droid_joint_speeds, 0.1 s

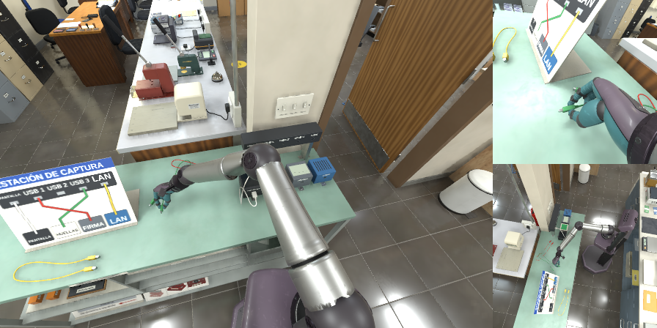R joints -31 78 39 63 3 20 -32, 370 594 896, -39 14 -91, 33 94 0, 0, tips 13 38 123, 23 54 125, 7 45 63, -10 42 56, -22 42 51. Torso joints 803. Base. Camera 19 169 1684, 63 10 -77, 16 -99 0

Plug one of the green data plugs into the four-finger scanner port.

[0.03, -0.53, -0.15, 1.40, 0.39, -1.43, 0.50, 1.00, 0.013, 0.048, -0.031, 0.012, -0.044, -0.035, 0.000, 0.000, 0.000, 0.000, 0.000, 0.000, 0.000, 0.000, 0.000, 0.000, 0.000, 0.000, 0.00]
